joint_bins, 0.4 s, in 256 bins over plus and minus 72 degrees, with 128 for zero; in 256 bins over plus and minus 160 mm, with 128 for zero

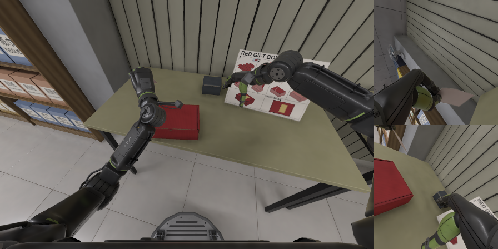R joints 82 52 -72 99 71 -59 22, 577 -198 979, 13 7 -99, 89 43 14, 96, tips 15 -12 123, 21 106 124, 4 106 125, -13 107 122, -28 105 102. L joints 33 12 -34 109 -52 -66 43, 610 181 1039, 79 44 -42, -46 -2 -89, 0, tips 15 -39 123, 21 -49 125, 4 -51 123, -13 -47 121, -27 -50 110. Torso joints 367. Base. Head 0 49. Camera 101 -1 1332, 66 0 -75, 0 -100 0

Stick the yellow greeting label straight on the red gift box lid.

128 128 128 128 128 128 128 255 128 128 128 128 128 128 128 128 128 128 128 128 128 128 128 128 123 105 127 115 113 139 1 128 129 129 128 128 129 128 128 128 128 128 128 128 128 128 128 128 128 128 128 128
